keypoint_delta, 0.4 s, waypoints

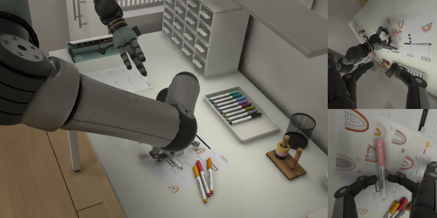R 74 939 878, 6 100 4, 80 -7 60, 20, tips 0 -20 129, 23 101 131, 0 18 130, -23 101 131. L -24 720 1032, 52 60 -60, 11 66 75, 40, tips 0 30 145, 23 -103 129, 0 -28 147, -23 -103 129. Camera 941, 4 65 76, 100 -6 0

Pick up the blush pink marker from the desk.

R500500500510499508489501492t500506500i500502498m500492500r500502498 L500500500501503504500497497t500500500i500500500m500500500r500500500
